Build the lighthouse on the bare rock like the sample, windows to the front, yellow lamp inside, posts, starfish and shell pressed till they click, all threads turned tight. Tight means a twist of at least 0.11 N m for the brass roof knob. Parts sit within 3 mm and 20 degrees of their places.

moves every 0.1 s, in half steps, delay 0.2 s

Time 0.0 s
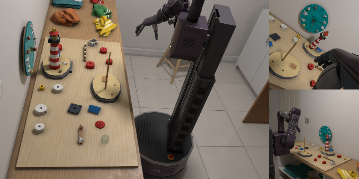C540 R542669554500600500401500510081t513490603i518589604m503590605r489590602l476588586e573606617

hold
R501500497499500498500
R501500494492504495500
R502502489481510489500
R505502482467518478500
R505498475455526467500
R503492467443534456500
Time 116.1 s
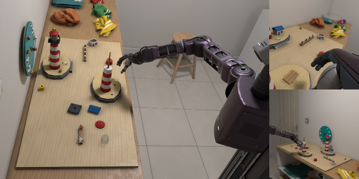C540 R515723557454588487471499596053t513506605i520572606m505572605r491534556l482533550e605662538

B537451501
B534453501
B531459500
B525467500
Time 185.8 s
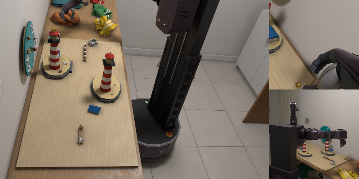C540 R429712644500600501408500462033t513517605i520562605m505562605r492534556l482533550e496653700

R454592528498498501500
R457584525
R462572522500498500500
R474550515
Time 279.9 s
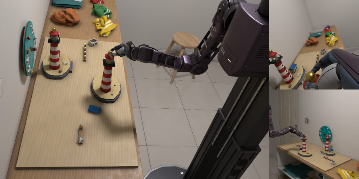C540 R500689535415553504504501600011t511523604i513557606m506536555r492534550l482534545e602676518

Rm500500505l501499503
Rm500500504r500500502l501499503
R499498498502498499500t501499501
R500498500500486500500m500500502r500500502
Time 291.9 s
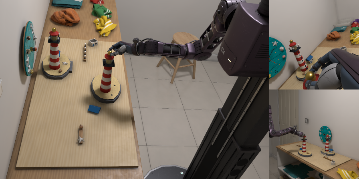C540 R500689535420553472467500594007t512526604i517554606m505536555r492534550l482534545e609670539

Rt501494500i499505499m500500503r500500502l500500501
Ri497503499m500500505r500500503l500500502
Rm500500505l500500502
Ri497500500r500500503l500500502
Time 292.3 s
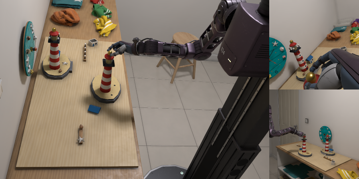C540 R500689535420553472467500594014t512521604i517559606m505536557r492534551l482534546e609669539

Rt500500501m500500502l501499503
Rr500500502
Ri499499500l500500501
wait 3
Rt500506500i500494500
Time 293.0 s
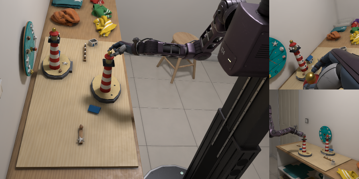C540 R500689536420553472467500594015t512520605i513559606m505536562r492534555l482533549e609669539

hold
Rt500506500i500494500
Rt500502499i500496499
Rt501509497i502490497m500500499r500500499
Rt502516494i503483494m500500497r500500497l501500498
R501500497500502500500t502519493i503481492
R502500496500514500500m500500497
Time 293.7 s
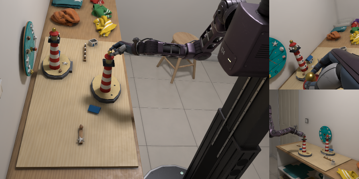C540 R500689536420553472467500594007t513525604i513553605m505536561r492534555l482533549e609669539

R501500494500528500500i503481493m500500497r500500498l500500498
R502500492500536500500r500500498
R502500492502538499500m500500497r500500498l500500498
R501500494502538499500r500500498l500501498
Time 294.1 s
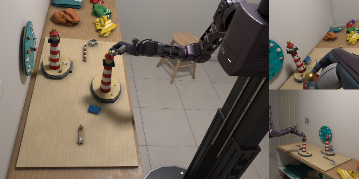C540 R500689535417553481478501598006t512526604i513553605m505536557r492534552l482533547e607673530

R501500494500536500500
R500500496500524500500t505517495i504479492m500501498r500500498l500501498
Rt503513497i503485495m500500499
Rt501504499i501495499r499500500l500499500
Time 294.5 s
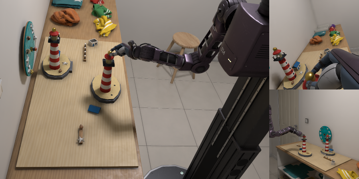C540 R500689535415553501502500600005t511527603i513553605m506536555r492534550l482534545e603677517

Rt500499500i499501500m500499501r500500501l500500501
Rt500497500i499504500m500500501l500500501
Rt500496500i499505500
hold
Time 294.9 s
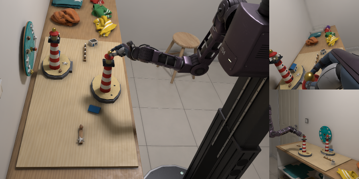C540 R500689535415553503504500600008t511525604i513554606m506536555r492534549l482534544e603677517

hold
Ri500501500m500500503r500500502l500500501
Rt501499500m500500505r500500503
Rt501498500m500500505r500500503l501498503
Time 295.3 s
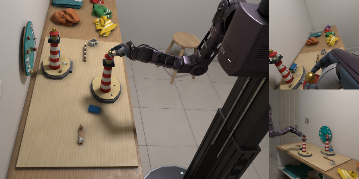C540 R500689535415553503504500600013t511522604i512559606m506536556r492534550l482534545e602677517

R502500499501498502500m500500504r499500503
R500500500501486502500r499500503l500499503
R501500502500474500500r500500502e520490554
R500500504500466500500m500500501
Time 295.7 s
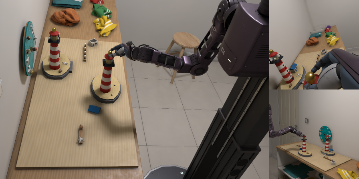C540 R500689535415553501501500600015t512520604i513559606m506536561r492533554l482532548e603676518

R500498504500462500500r500500501l500500501
R500498504500462500500
R501498502500462500500
R501500502500462500500
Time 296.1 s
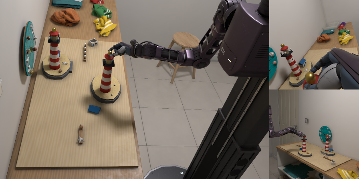C540 R500689536417553480477500597015t512520604i513559606m506536562r492533555l482533550e608673532

R498500501500462500500
R498500504500462500500
R497498502500462500500e494444580
R497500502500462500500
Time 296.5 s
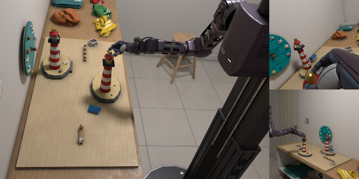C540 R500689536424553462456500590015t512520604i513559606m506536562r492533556l482533550e610668542

R497498502500464500500
R499500503500476500500
hold
hold
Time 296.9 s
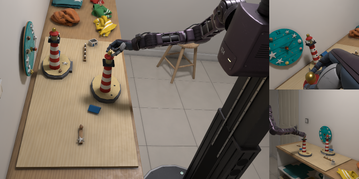C540 R499689536435552445435500576015t512520604i513559606m506536562r492533556l482533550e608657556

hold
R498498494
R498498494
R498498494
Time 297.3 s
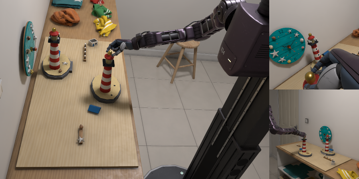C540 R500689536436552444434500575015t512520604i513559606m506536562r492533556l482533550e607655559

hold
hold
hold
hold
R500500500t501504501i501493500
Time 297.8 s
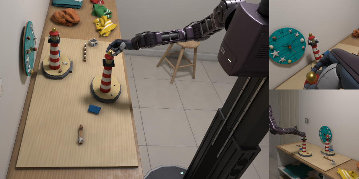C540 R499689535436552444434500575015t512520604i513559606m506536562r492533556l482533550e607655558

hold
Rt500504500i500493499
Rt500505500i500497499
Rt500504499i500493498
Rt501511497i502486496m500500498r500500498l501501499
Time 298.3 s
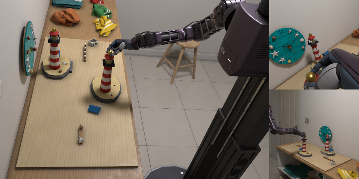C540 R499689536436552444434500575009t512524605i513554606m506536562r492533556l482533550e607655558

Rt502517494i504479493m500500497l501500498
Rt502518494i504479492r500500497l501500498
R502498496500502500500t502518493i503478491m500500497l500500498
R502498496500514500500m500500497r500500498l500500498
R505498497500528500500t502517494i502480492r500500498
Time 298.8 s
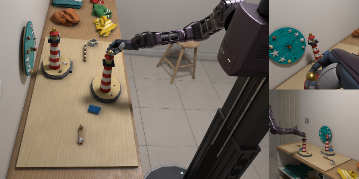C540 R499689535436552444434500575005t513526604i515552606m506536559r492533553l482533547e607655558

R507500496500536500500m500500497r500500498l501501498
R508500497502540499500e509554430
R507498496500540500500t503517494i499480491m500500497r500500498l500500498
R506496494500538500500
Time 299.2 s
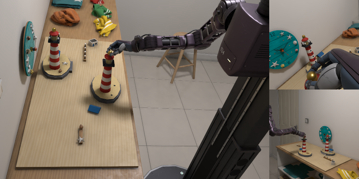C540 R499689535426553458451500587004t513527604i519551606m506536555r492533551l483534545e609665547

R505496497501524502500
Rt503512496i497484493m500501500r500501499l500501499
R503498501501502502500t501504499i498495498r500501500l500501500
Rt499498500i501502500m500500501r500500501l500500501
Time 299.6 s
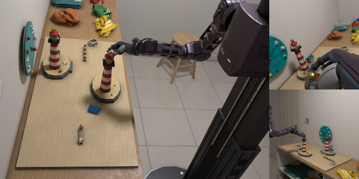C540 R499689535420553471466500594003t513527604i518550606m506536553r492533549l482533544e609670537

Rt499496500i502506501
R504498500t499496500i501507501
Rt500495500i499508500m500500504r500500502l500500501
Rt500495500i497505500m500500505r500500503l500500501
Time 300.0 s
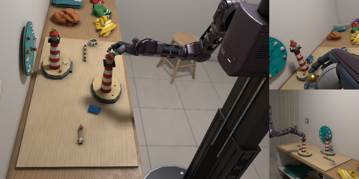C540 R499689535420553472467500594011t512522604i518555606m506536554r492533550l482534545e609670537

Rm500500505r500500503l500500501
Rt500501500i497500500m500500504r500501503l500500501
Ri497500499r500500503l500500501
Rm499500502r500500502l500500501
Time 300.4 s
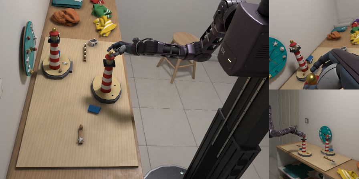C540 R500689535420553472467500594018t512517604i515559606m506536559r492533553l482534546e609670537

Ri499500500l500500501
Rl500500501
Rl501499503
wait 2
R503500498
R507500496
hold
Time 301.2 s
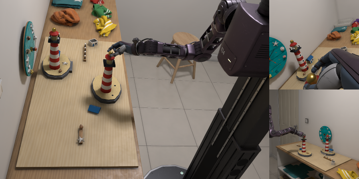C540 R500689535420553471466500594016t513520604i513559606m505536562r492534555l482532550e609670537

hold
hold
Rt500504500i500495500
hold
Ri500494500
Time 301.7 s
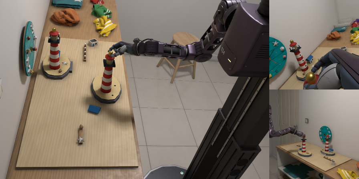C540 R500689535420553471466500594016t513520604i513559606m505536562r492534555l482532550e610671537

Rt500504501i500495500
Rt500503500
Rt500502500i500496499
Rt501509497i501489496m500500499r500500499l500501499
